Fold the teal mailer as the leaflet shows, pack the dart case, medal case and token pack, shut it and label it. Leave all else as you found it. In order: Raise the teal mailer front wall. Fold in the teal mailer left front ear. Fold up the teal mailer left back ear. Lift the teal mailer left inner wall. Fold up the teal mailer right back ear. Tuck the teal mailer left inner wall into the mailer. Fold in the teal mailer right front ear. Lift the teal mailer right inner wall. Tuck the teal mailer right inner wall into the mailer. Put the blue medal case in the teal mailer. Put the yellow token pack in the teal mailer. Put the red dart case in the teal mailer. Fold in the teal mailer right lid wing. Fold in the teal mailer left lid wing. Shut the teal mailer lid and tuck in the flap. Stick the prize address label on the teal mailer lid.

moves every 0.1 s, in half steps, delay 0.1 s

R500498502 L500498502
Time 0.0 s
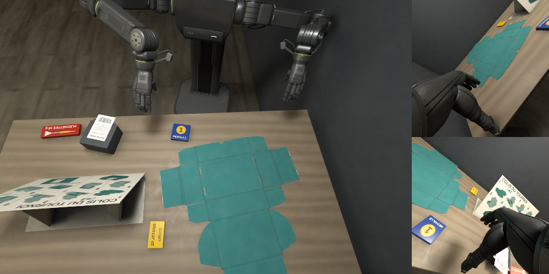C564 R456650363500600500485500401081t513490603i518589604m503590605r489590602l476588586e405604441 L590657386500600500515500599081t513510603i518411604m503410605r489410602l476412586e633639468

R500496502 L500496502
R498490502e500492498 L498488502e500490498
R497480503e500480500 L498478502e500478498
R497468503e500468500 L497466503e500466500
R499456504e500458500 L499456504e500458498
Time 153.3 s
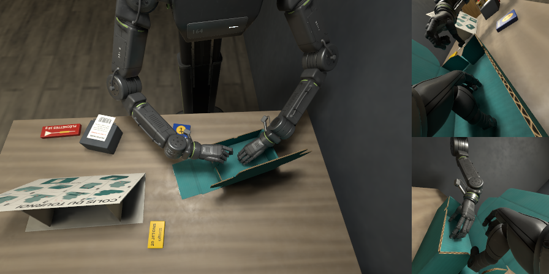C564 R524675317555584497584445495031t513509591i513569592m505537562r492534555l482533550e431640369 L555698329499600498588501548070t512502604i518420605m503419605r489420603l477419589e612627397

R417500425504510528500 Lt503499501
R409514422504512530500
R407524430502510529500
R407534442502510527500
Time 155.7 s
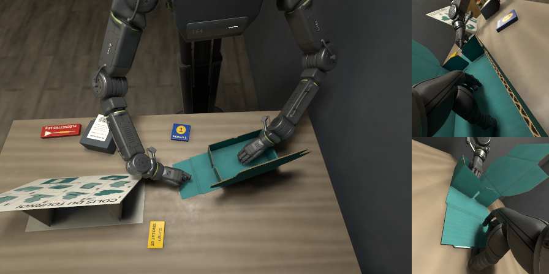C564 R484700301525597496595475484031t512509591i513569592m505537562r492534555l482533550e423634365 L554698329499600498588501548072t512502604i518420605m503417605r489420603l477419589e612627397

hold
Lm498489500
Lm499489500
Rt503502500 Lt504498501m499491501
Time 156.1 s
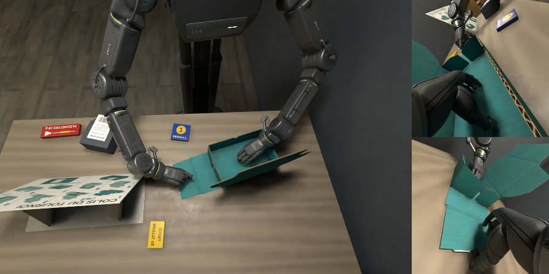C564 R485700302525597495595475484033t511507591i513569592m505537562r492534555l482533550e423634365 L554698329500600498587501548074t512503604i518420605m502414605r489420603l477419589e612627397

R512502503t503503500 Li499499500m500494501
R514498503t504503500 Lm500496501
R514496503t504504500 Lt501494501i499501500m501500500
R514492503t504504499 Lt501487502i500505501m501505501
R514490503t504505498 Lt501479501i500509501m501508501
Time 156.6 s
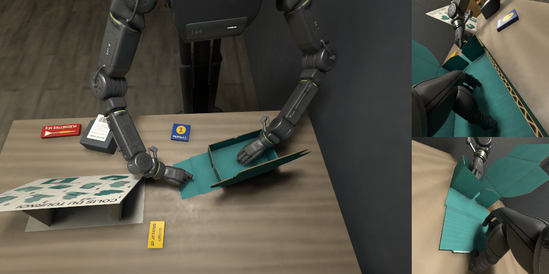C564 R485700302525597496596475484034t511506592i513569592m505537562r492534555l482533550e423634365 L554698329499600499587501548076t513504604i518420605m502411605r489420603l477419589e612627397

R514486503t504506498 Lt501474500i499512501m501509501
R516482504t505507497 Lt501473500
R516478504t505506497
R518476504 Lt501486500i500506500m500504500
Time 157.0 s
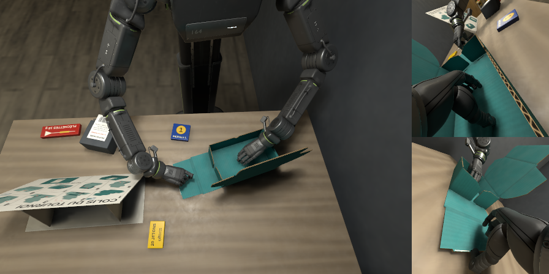C564 R486697302525597495595475484031t511509592i513569592m505537562r492534555l482533550e422633365 L554698329500600499587500549062t512495605i517425606m503417605r489420603l477419589e612627397

R521472507500500498500t505504498 Lt501494500i501501500m500504500
R523466507500500492500t505503498 Lt501500500i501498500
R526460510498500483500 Lt501503500i501496500
R532458513497500477500t503501499 Lt501504500i500494500m500499500
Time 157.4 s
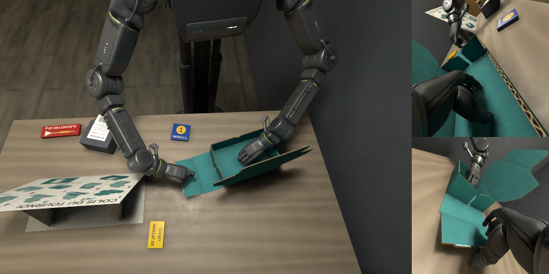C564 R488692302527596495595472485028t514512590i513569592m505537562r492534555l482533550e419632366 L554698329500600500587500549055t511492605i517428606m503421605r489420603l477419589e612627397

R539458517496502472500t503500499 Lt501505500
R547462519495502468500t503499499 Lt501506500i501492500
R553470520495500468500t503498499
R549480519497500477500 Lt501506500
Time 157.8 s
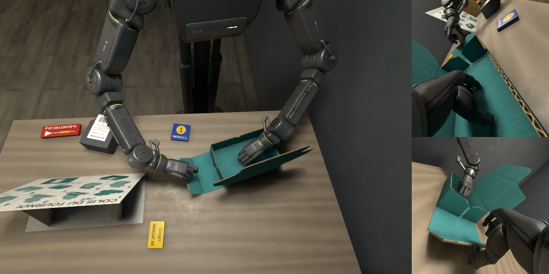C564 R493684305542590492589457485028t514513590i513569592m505537562r492534555l482533550e420634370 L554698329500600499587500549056t511493605i517429606m503421605r489420603l477419589e612627397

R538492515t502496500e508508508 Lt501507500
R510502502502500500500 Li501491500
R481508492502500509500t501495500
R460510485503500515500t501494500 Lm500499500
